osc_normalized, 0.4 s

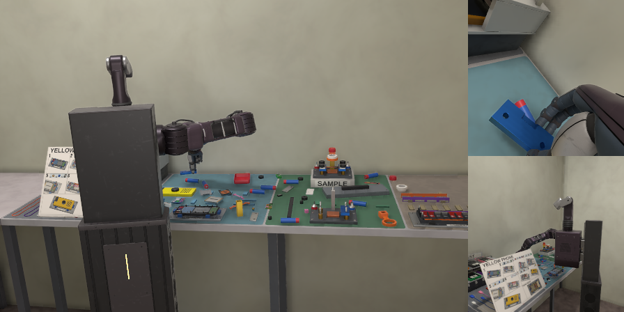R 518 -193 76, 1 1 -100, 100 2 1, 24, tips 13 20 104, 21 56 105, 5 56 105, -9 36 47, -18 35 43. Base. Camera -1494 -287 669, 96 -4 -26, -6 -100 -5

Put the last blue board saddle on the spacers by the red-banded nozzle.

[0.003, 0.001, -0.002, 0.000, 0.000, 0.000, 0.78, 0.000, 0.000, 0.000, 0.000, 0.000, 0.000, 0.000, 0.000, 0.000, 0.000, 0.000, 0.000, 0.000, 0.000, 0.000, -0.020, -0.005, -0.069]
